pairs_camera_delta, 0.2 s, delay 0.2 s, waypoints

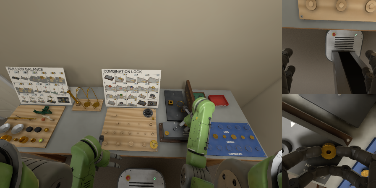R 298 215 753, 0 61 79, 90 -35 27, 19, tips 19 -18 130, 18 18 131, -18 6 130, -18 -6 130. L -183 343 590, 0 61 79, 100 2 -1, 126, tips 18 74 147, 18 -74 147, -18 -74 147, -18 74 147. Base. Camera 797, 0 -61 -79

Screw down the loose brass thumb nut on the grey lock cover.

R: position x=+0 y=-1 z=-2 rotation rx=+0.0 ry=+0.1 rz=+0.2 grip=+7 thumb thumb_x=+0 thumb_y=-3 thumb_z=+0 index index_x=+0 index_y=+4 index_z=+1 middle middle_x=+0 middle_y=+3 middle_z=+0 ring ring_x=+0 ring_y=-3 ring_z=+0 | L: position x=-1 y=+0 z=+0 | base forward=+1 left=+0 turn_left=+0.0
